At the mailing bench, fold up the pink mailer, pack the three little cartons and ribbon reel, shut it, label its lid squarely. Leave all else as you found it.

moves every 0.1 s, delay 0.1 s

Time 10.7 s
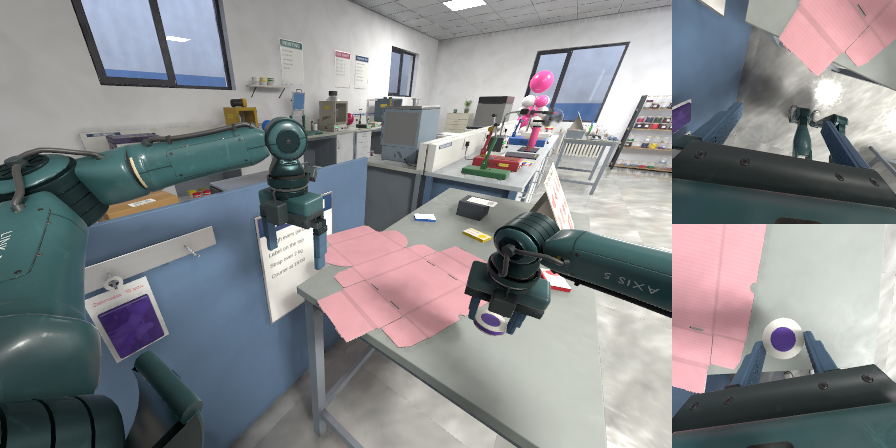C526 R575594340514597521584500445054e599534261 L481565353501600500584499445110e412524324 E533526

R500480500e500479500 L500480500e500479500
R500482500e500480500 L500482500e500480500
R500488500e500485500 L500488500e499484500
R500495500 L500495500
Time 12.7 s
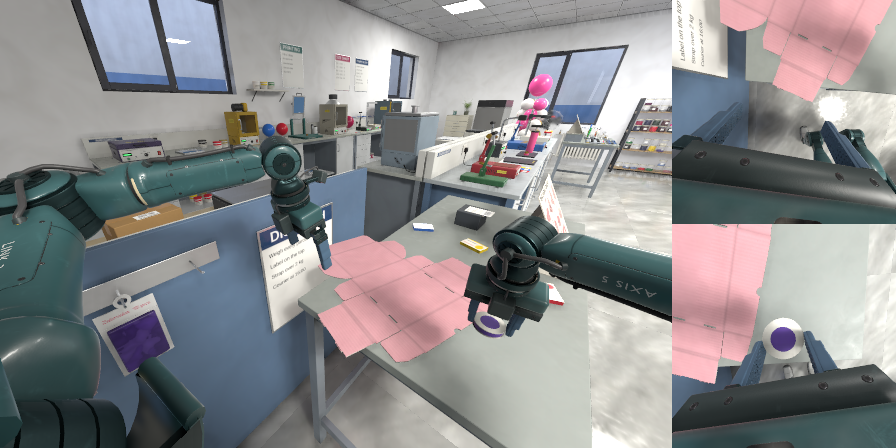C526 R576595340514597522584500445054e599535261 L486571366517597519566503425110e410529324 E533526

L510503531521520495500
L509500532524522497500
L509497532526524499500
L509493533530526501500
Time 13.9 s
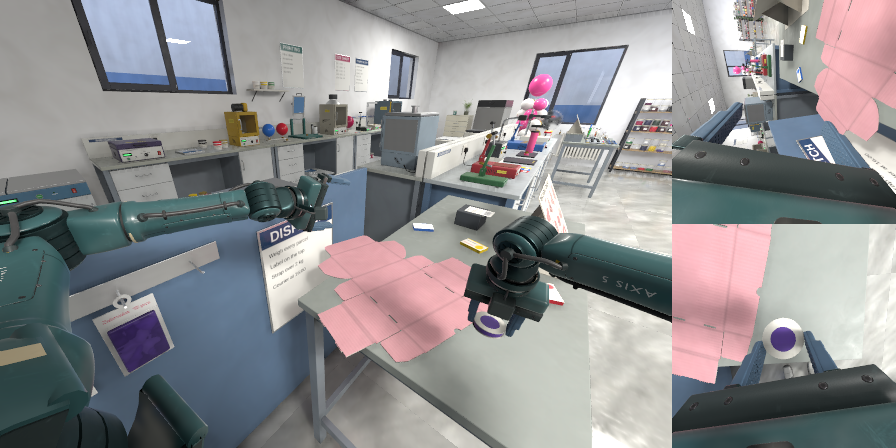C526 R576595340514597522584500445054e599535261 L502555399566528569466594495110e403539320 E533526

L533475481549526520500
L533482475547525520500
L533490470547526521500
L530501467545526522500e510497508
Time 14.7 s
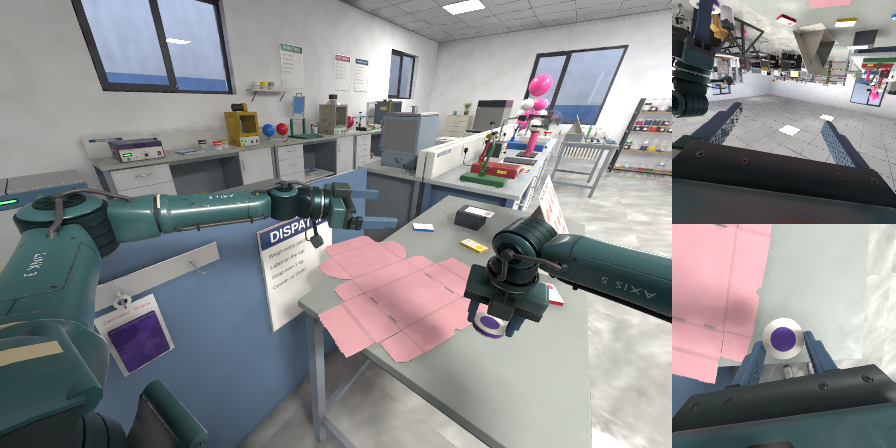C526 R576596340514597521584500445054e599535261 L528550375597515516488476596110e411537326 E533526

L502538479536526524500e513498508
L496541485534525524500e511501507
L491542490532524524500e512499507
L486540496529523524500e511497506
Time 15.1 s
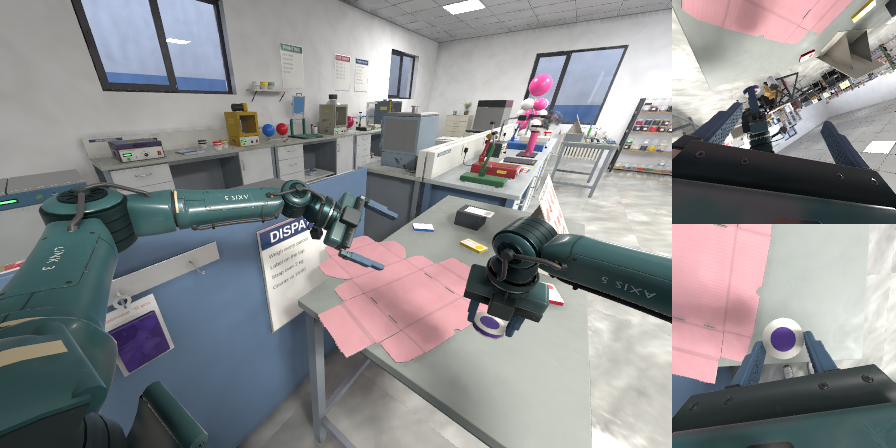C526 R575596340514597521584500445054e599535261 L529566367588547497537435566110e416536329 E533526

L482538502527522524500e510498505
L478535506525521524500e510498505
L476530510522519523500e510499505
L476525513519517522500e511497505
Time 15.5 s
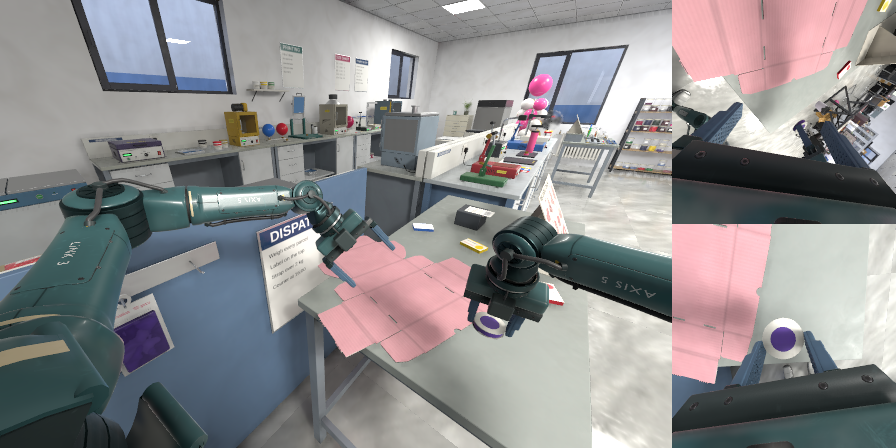C526 R575596340514597521584500445054e599535261 L521582368565576497574437522110e420535331 E533526

L476521515517516521500e511498505
L476516516516514520500e509499504
L477513516514512519500e507500503
L479509515512510517500e507499503
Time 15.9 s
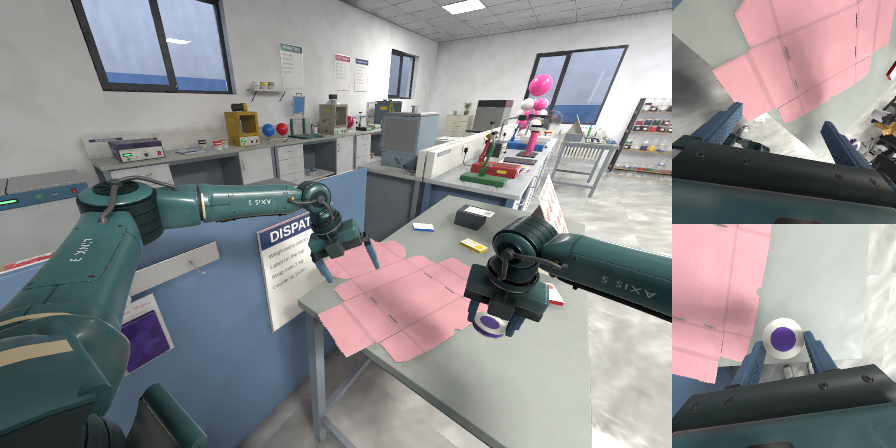C526 R575596340514597521584500445054e599535261 L512590374542590505590458492110e424535333 E533526

L482506514510509515500e507499503
L485504512508507512500e505499502
L487503511506505510500e505500502
L490502508505504508500e503499501
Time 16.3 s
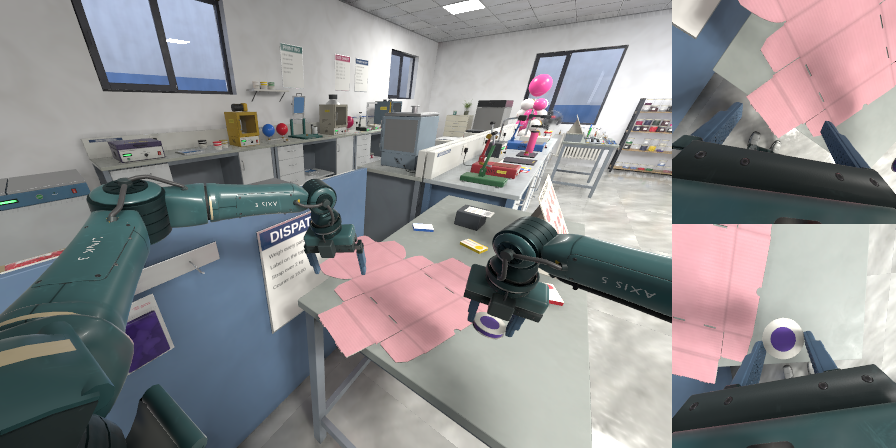C526 R576596340514597522584500445054e599535261 L503593381521596516595483474110e426535334 E533526

L493501506504503506500e503499501
L496500503502502504500e502501501
L498500501e500501500
hold
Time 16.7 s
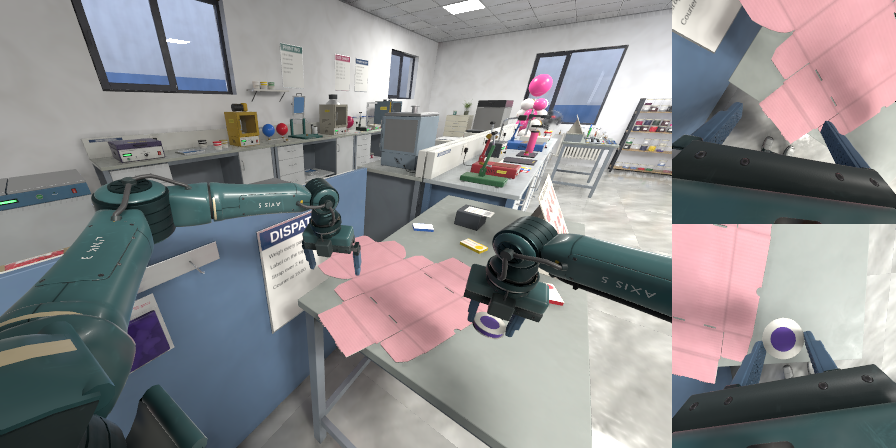C526 R575596340514597521584500445054e599535261 L500594383514597519595492469110e428535335 E533526

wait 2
B500499500
B501497501
B502495503
B503492504
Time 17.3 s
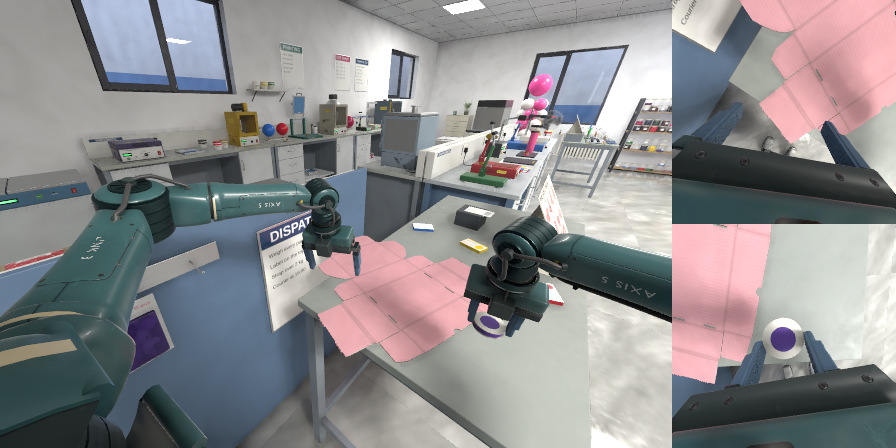C526 R576596340514597521584500445054e599535261 L500594383514597519595492469110e428535334 E533526

B504489505
B504487506
B505485507
B506482508
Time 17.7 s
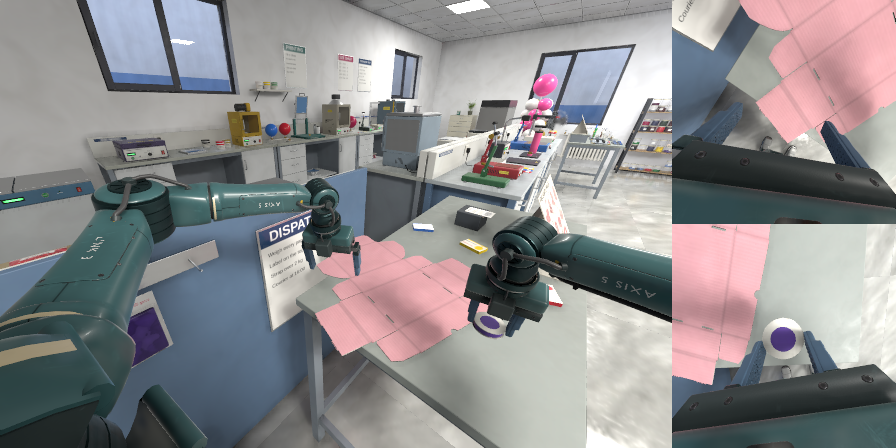C526 R575596340514597521584500445054e599535261 L500594383514597519595492470110e428535335 E533526

B507480509
B508478510
B509476511
B509474512
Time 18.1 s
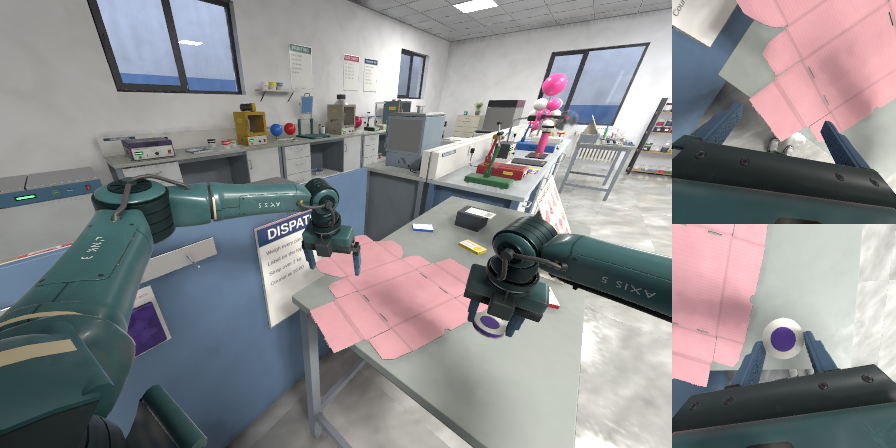C526 R575596340514597521584500445054e600535261 L500594383514597519595492470110e428535334 E533526

B509472513
B510470513
B511469514
B512467515
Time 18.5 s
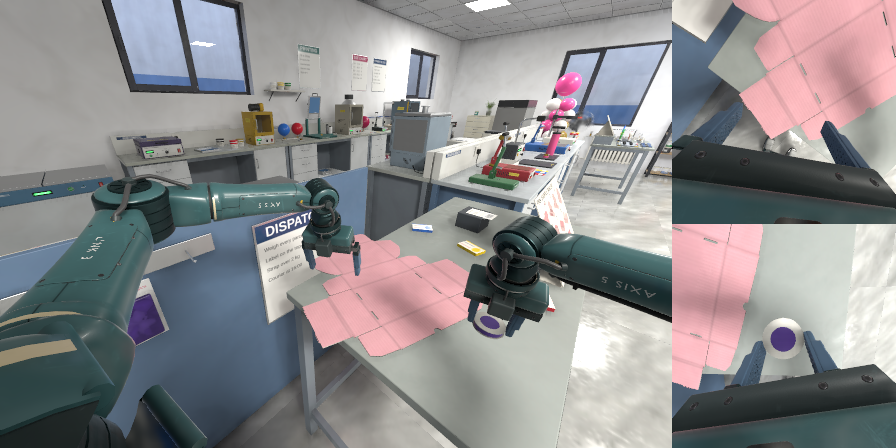C526 R576596341514597522584500445054e599535261 L500594383514597519595492470110e428535335 E533526

B512466516
B513464516
B513464516
L500500501 B513462517
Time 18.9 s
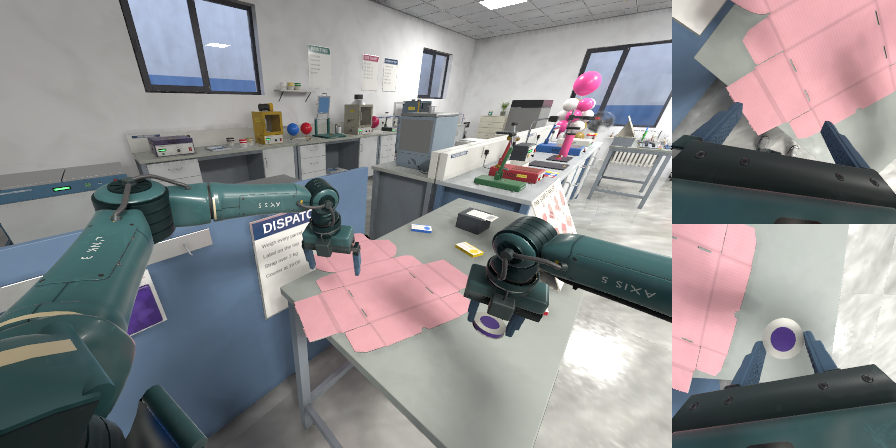C526 R576596341514597521584500445054e599535261 L500594383514597519595492470110e428535335 E533526

B514461518
B514460518
B514461518
B514460519
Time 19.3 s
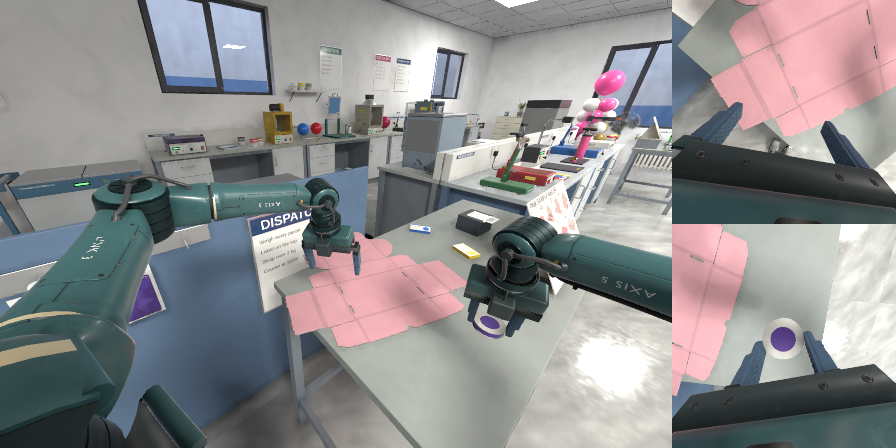C526 R575596341514597522584500445054e599535261 L500593383514597519595492470110e428535335 E533526

B515460519
B514460518
L500500500 B514460518
B514460518
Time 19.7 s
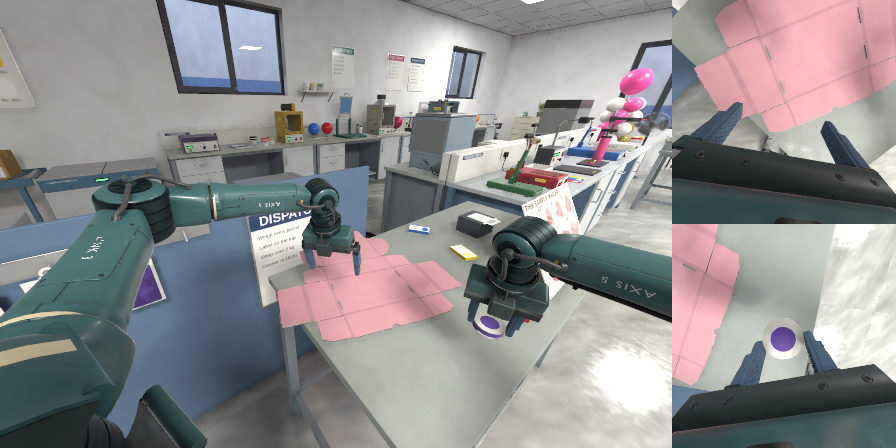C526 R575596341514597522584500445054e601535261 L500594383514597519595492470110e429535334 E533526

B515460518
B514460518
B514461518
B513463517
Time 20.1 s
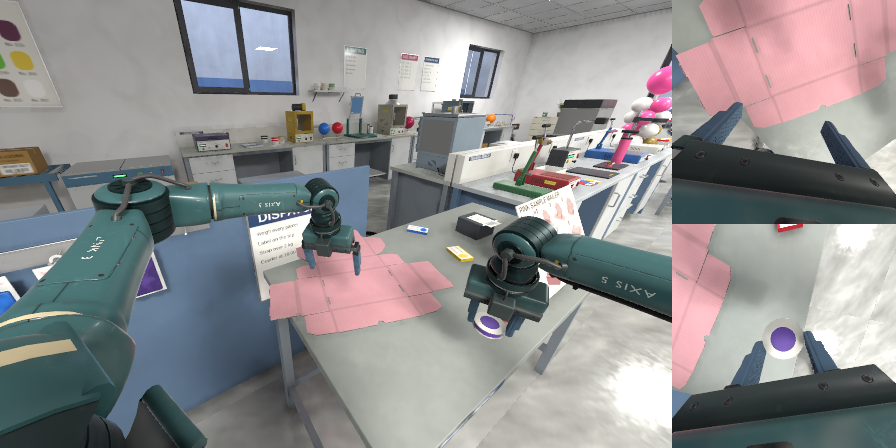C526 R575596340514597521584500445054e599535261 L500594383514597519595492470110e428535335 E533526

B513464517
B513464516
B512465516
B511467515
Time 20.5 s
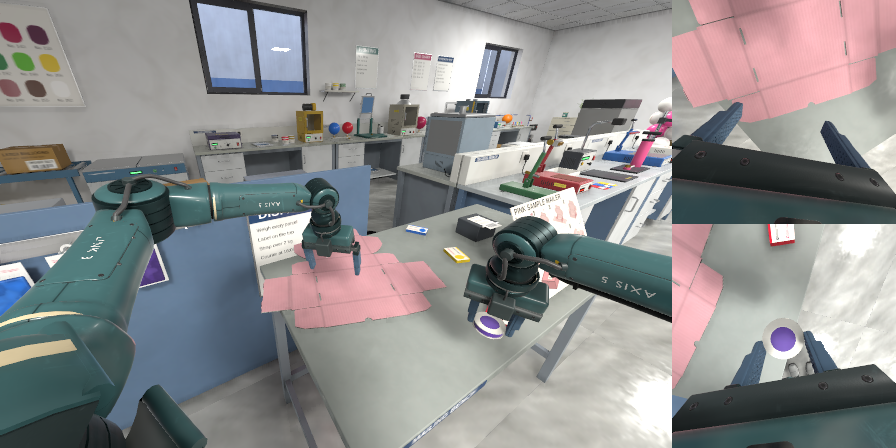C526 R576596340514597521584500445054e601535261 L500594383514597519595492470110e429535334 E533526

B511469514
B511470514
B510472513
B509474512
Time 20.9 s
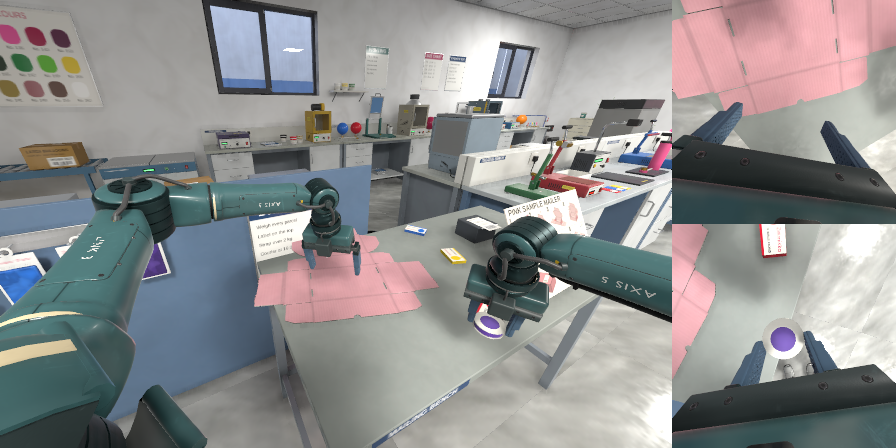C526 R575596340514597521584500445054e599535261 L500594383514597519595492470110e428535335 E533526

B508476511
B508478510
B507480509
B506482508
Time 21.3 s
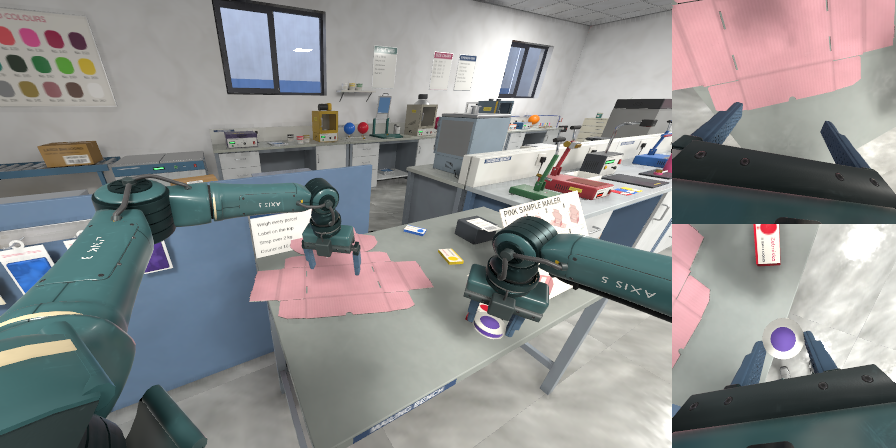C526 R575596341514597522584500445054e599535261 L500593383514597519595492470110e428535335 E533526

B505485507
B504487506
B504490505
B503492504
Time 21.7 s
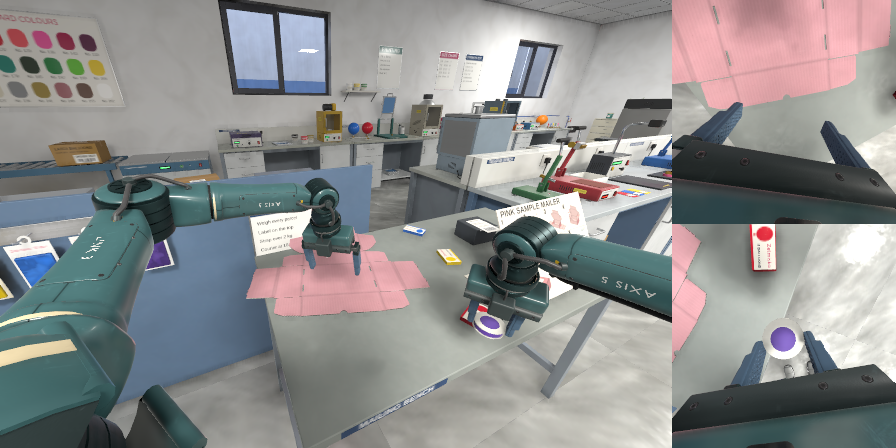C526 R575596340514597522584500445054e599535261 L500593383514597519595492470110e428535335 E533526

B502494502
hold
B502498502
B506496508
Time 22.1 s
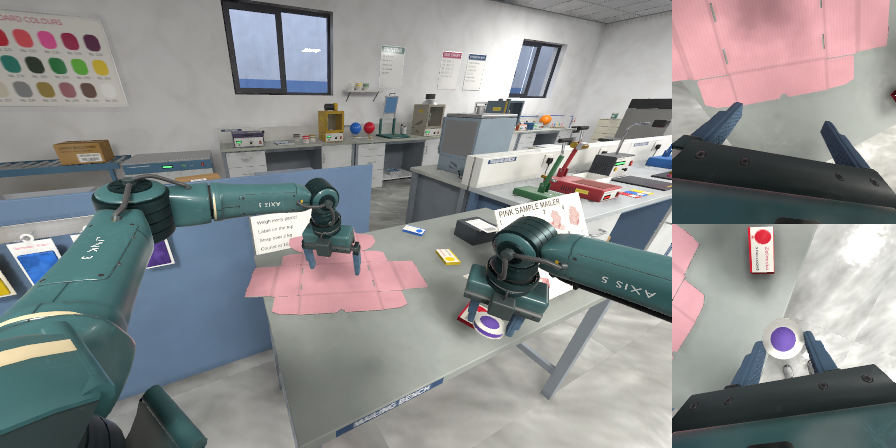C526 R575596340514597521584500445054e599535261 L500594383514597519595492470110e428535335 E533526

B513491516
B521486526
B529481534
B536477542
